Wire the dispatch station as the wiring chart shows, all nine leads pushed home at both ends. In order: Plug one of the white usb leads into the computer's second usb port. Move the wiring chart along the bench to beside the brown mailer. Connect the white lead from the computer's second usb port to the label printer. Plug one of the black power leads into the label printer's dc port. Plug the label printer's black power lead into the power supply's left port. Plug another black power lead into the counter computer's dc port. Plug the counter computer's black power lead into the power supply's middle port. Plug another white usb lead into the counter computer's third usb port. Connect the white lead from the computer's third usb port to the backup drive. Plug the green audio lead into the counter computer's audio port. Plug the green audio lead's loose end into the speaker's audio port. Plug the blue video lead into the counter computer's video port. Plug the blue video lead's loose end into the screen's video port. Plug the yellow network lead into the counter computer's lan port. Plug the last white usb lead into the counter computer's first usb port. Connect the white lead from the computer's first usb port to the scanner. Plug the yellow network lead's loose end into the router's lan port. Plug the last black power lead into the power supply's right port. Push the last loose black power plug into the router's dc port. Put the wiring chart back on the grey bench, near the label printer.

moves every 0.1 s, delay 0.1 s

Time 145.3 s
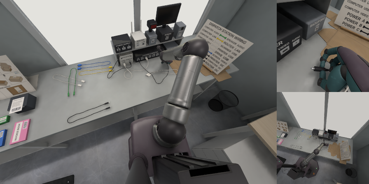C561 R558675432483595526585500553000t516535606i525554607m507544563r490542557l478541552e556565336 E494561

R445455471496504505500t504510495i497491495
R437463471496505506500t503512493i501489493r500501499
R431469471495505506500t502513492i502488492
R429473471495506507500t502514492i500487491
R428475471495506507500
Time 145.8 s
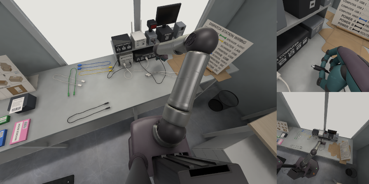C561 R537658422478595523587508548000t518535606i522555608m507545563r490543556l478542551e549553328 E494561

R428475472495506507500
R428475472496506507500
R428476472496505507500i502488493
R429476472496505507500
R429476472496505507500t502512494i502489494
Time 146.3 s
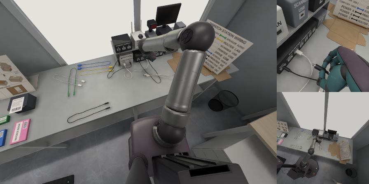C561 R510649412472594520590518540000t519535606i521556608m507545563r490543556l478542551e541548325 E494561

R428476474496506507500t502510495i499490494
R428477478496506507500t502506497i499494496m500500499
R432482491497505506500t501507497
R440488506497504505500t501506497i501495497
R455497520
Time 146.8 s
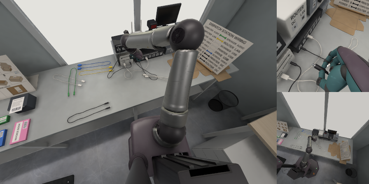C561 R483641404465592519590528532000t519535606i519556608m507545562r490543556l478542551e531549327 E494561

R470502526i501494497m500500501
R485504521t501507497
R494502513t501508496i502492495
Rt501506498i501494497
hold
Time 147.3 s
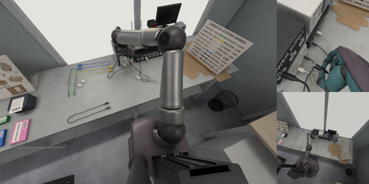C561 R473641411464592517590530531000t519535606i519556608m507545563r490543556l478542551e526556333 E494561

hold
R501499499
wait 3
R502498499
hold
hold
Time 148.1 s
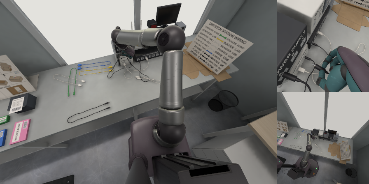C561 R473641412463591518590530531000t519535606i518556608m507545563r490543556l478542551e526556333 E494561

hold
hold
hold
hold
hold
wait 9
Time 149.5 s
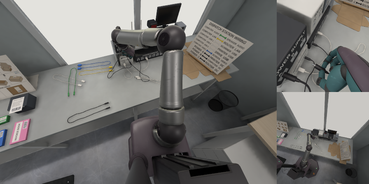C561 R473641412463591518590530531000t519535606i518556608m507545563r490543556l478542551e526556333 E494561

Rt500506497
hold
hold
hold
hold
hold
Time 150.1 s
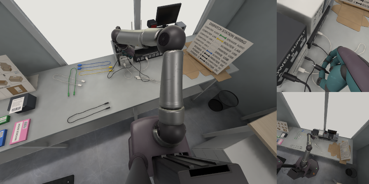C561 R473641412463591518590530531000t518535606i518556608m507545563r490543556l478542551e526556333 E494561

hold
hold
hold
hold
hold
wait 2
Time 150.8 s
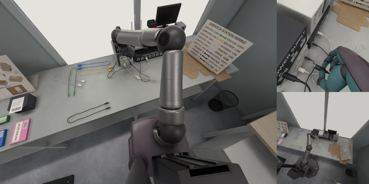C561 R473641412463591518590530531000t518535606i518556608m507545563r490543556l478542551e526556333 E494561

hold
hold
Ri501493496
hold
hold
hold
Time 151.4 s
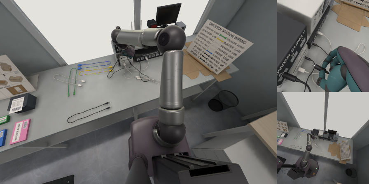C561 R473641412463591518590530531000t518535606i518556608m507545563r490543556l478542551e526556333 E494561

hold
R499499505
R497499511501499501500
R495498517
R495498519501498501500
R495498520
R495498518
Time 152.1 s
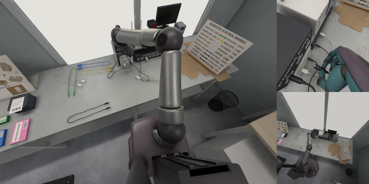C561 R471641417463591518590531532000t518535606i518556608m507545563r490543556l478542551e524559336 E494561

R495498516501499500500
R496499514
R497499511
R498499509
R499497506
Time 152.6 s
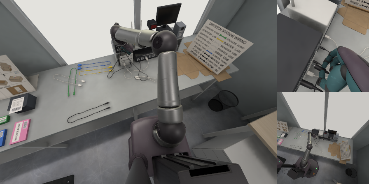C561 R469641423462591518589530533000t518535606i518556608m507545563r490543556l478542551e522563338 E494561

R499496504
R500496503
Rt501507497i502492495
R500498501t501508496i502490494
Rt502510495i502489493
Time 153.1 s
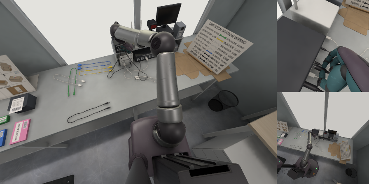C561 R469640424463591518589530533000t517535606i519556608m507545563r490543556l478542551e521564339 E494561

Rt502511494i502488492
Rt503512493i503487491
Rt503515492i503484489
R498498502t503519489i502480485
R498499504t504520488
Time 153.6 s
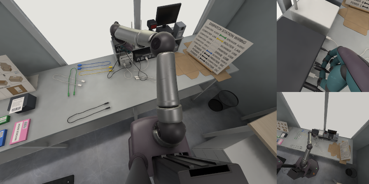C561 R468640424462591518589530533000t517536606i519556608m507545563r490543556l478542551e521564339 E494561

R497499507
R496499509t504520488
R496498510
R496498511
hold
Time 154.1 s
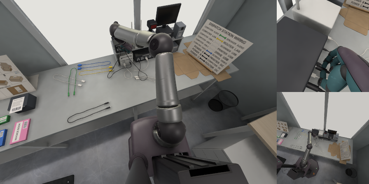C561 R467640427463591518589530533000t516536606i519556608m507545563r490543556l478542551e519567341 E494561

hold
hold
hold
R501500500e499496498
R503500495
R504500494
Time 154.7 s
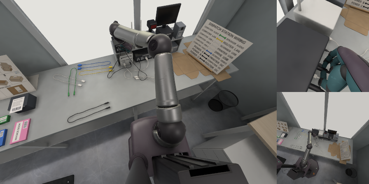C561 R467640427462591518589530533000t515536606i519556608m507545563r490543556l478542551e519566340 E494561

hold
Rt503520487
Rt502517490i503483489m500500499
hold
Rt502519488i503482487
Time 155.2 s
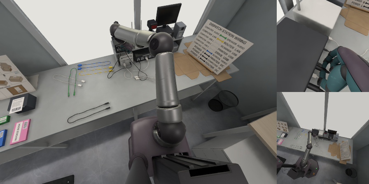C561 R468641426462591518589530533000t517536606i519556608m507545562r490543556l478542551e520565339 E494561

Rt503521486i504480485
R501499499
Rm500500501
hold
hold
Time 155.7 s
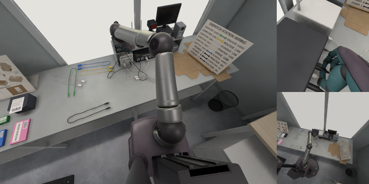C561 R468641426462591518589530533000t517536606i519556608m507545563r490543556l478542551e520565339 E494561

R501499499
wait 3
Rt502519487i504481486
Rt501510494i502490494
Rt500499500i500499500
Rt500497500i499502500
Rt500496501i499504500
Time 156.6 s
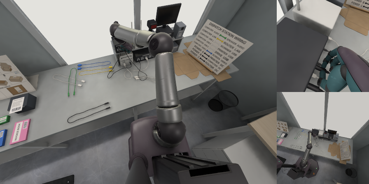C561 R468640426462591518589530533002t517534606i519557609m507545563r490543556l478542551e520565339 E494561

Rt500493501i499509499m500499503r500499502l500499502
Ri499509499m500499506r500499504l500499503
Rt500498499i499505499r500497505l501498506
Ri500501500m500500506r500499506l501499503
R504492492i500499500m500500505
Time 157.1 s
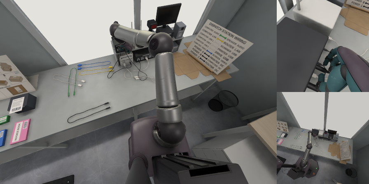C561 R468641426462591518589530533011t517529606i517566607m507544569r490540561l478540556e520565339 E494561

R509482481m500500505r500500504l500499504
R517471466501496500500l501498503
R525464453503490500500r500500502l500499503
R525469454504489499500
R518479467503491499500
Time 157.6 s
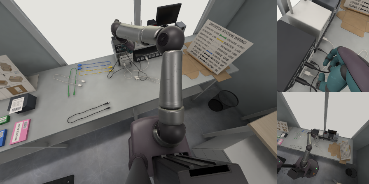C561 R473631415461590518587529540010t517529606i517565608m507544574r490540566l479539559e529552330 E494561

hold
hold
hold
hold
hold
Rt501499502i500501503
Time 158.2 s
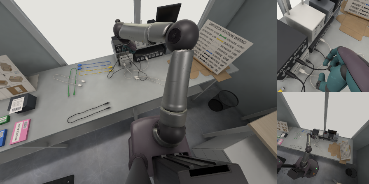C561 R475629410461591517585528544010t517529606i517565608m507544574r490540566l478539559e531548326 E494561

Rt501492510i498510512
Rt501479517i497525517
Rt499467515i498534512
Rt498468507i500528503
hold
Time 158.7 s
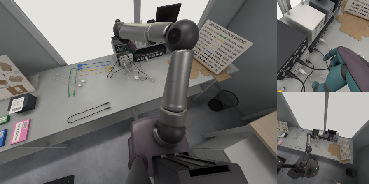C561 R475629410461591517585528544065t517494624i515603624m507544574r490540566l478539559e531548326 E494561

Rt498491499
Rt499496499i500502500
hold
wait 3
R514492481504491500500t500515502i500485502
R526486463508481500500t500517502i500483502
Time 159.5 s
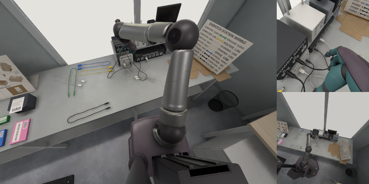C561 R475629410461591517585528544072t515488623i515605624m507544574r490540566l478539559e532547325 E494561

R538483447512473501500t500515501i500485501
R542486441513469501500t500510500i500489500
R542496443513467502500t500511500i500489500
R541507447512466502500t500513500i500489500
R539521453512466503500t500511500i500489500
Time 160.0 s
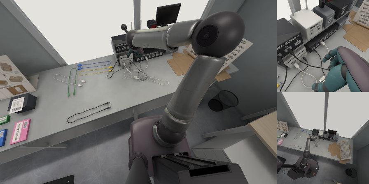C561 R488624393454587516564520575037t515511625i515581626m507544574r490540566l478539559e546532298 E494561

R537533458511466505500t500509500i500488500
R534547466511466507500t500509500i500494500
R530558471510467508500t500505500i500497500e513509519
R527568477509468509500t500508498i501489498m500499499r500500499l501500499e519521544
R524573482509469509500t500503500i500497500m499500500r499500500l501500500e537538560
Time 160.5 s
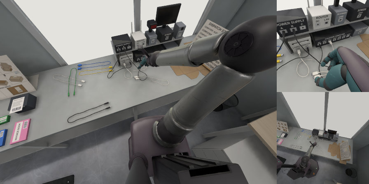C561 R501640379444582505524511597018t515524625i515569626m507544574r490540566l478539559e552532296 E494561

R523577491508469509500t500510498i501490498m500500499r500500499l500500499e555557570
R519577501507470509500t500500501i499504501m500500501r500500501l500500501
R509568518505475508500i499503500
R498555535504482506500
R489537543502489504500t500498500
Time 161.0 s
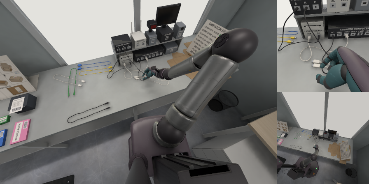C561 R507669379435575488483501598012t515528625i515566625m507544575r490540566l479539560e570556321 E494561

R486523542
R490511530
hold
hold
hold
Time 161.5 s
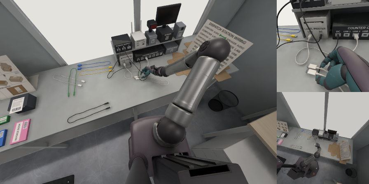C561 R504675390435574485478500597013t515527624i515566625m507544575r490540566l479539560e568564330 E494561

hold
hold
hold
R499500499
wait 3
R489505494
R480510489
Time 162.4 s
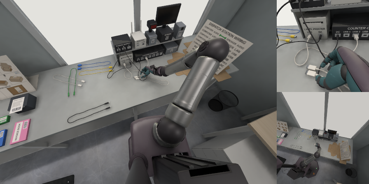C561 R504675391435574485478500598013t515527624i515566625m507544575r490540566l479539560e568565330 E494561

R476516486
R479518488
R486516491
R493512495
R497507496
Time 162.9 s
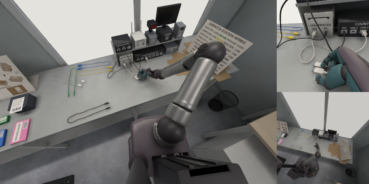C561 R496681387435574485478500598013t515527624i515566625m507544575r490540566l479539560e570571333 E494561

R500504496
R500503495
R501504495i500502501
R501505494
R501506493
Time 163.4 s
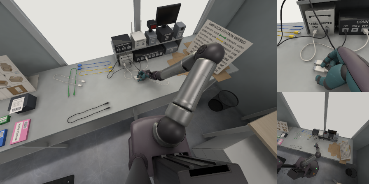C561 R496682386434574486478499598013t515527624i516567625m507544575r490540566l479539560e570571333 E494561

R501506491i499501500
R501506489
R501506487499500499500i498498500
R502505487
R504499490i498493499
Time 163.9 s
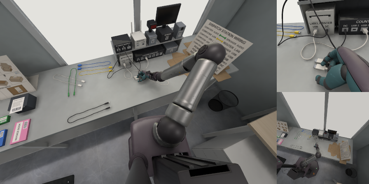C561 R497682384434574487478498598016t515527624i516573626m507544575r490540566l479539560e571571333 E494561

R507492495i499491499
R512486500i499491499
R517482503
R520481504i500499499
R521484504i500502500
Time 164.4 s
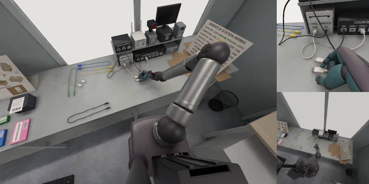C561 R500679383435574486478500598012t515527624i515564625m507543574r490540566l479539560e572566329 E494561

R515488503i500503500
hold
hold
hold
hold
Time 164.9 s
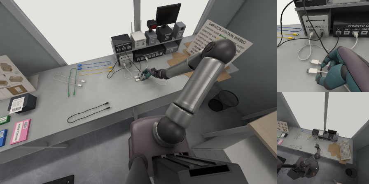C561 R505675384435574485478500598013t515527624i515566625m507544575r490540566l479539560e572563327 E494561

R505489488
R509479477
R513469465
R514470462500501500500
R507491480
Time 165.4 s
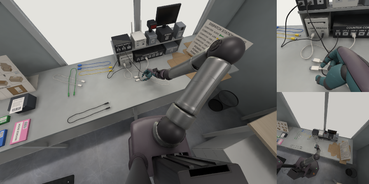C561 R508668376435575486479500598013t515527624i515566625m507544575r490540566l479539560e572555319 E494561

R497514505
R487525535500501500500
R480524553
R479516556
R481510549
